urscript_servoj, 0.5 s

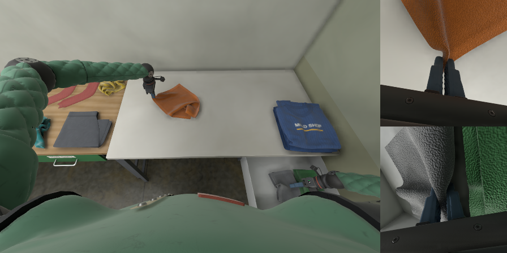R joints 15 78 -83 84 149 -37 -52, 307 -619 704, 0 61 -79, 0 -79 -61, 10. L joints 74 34 -108 72 85 -60 -48, 875 254 874, 0 0 -100, -100 0 0, 5. Torso joints 930. Base. Head 0 58. Camera 131 -5 1674, 52 0 -85, 0 -100 0
servoj([0.2611, 1.3593, -1.4460, 1.4744, 2.6043, -0.6451, -0.9122]) # right
rq_move(231) # right
servoj([1.2895, 0.5905, -1.8855, 1.2497, 1.4750, -1.0465, -0.8450]) # left
rq_move(243) # left
set_torso([0.930])
set_base([0.000, 0.000, 0.0000])
set_head([0.0006, 1.0130])

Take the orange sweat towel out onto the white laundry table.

servoj([0.2630, 1.3658, -1.4470, 1.4931, 2.5953, -0.6363, -0.8990]) # right
rq_move(189) # right
servoj([1.2897, 0.5909, -1.8856, 1.2505, 1.4742, -1.0461, -0.8440]) # left
rq_move(241) # left
set_base([0.000, 0.000, -0.0002])
set_head([0.0019, 1.0126])
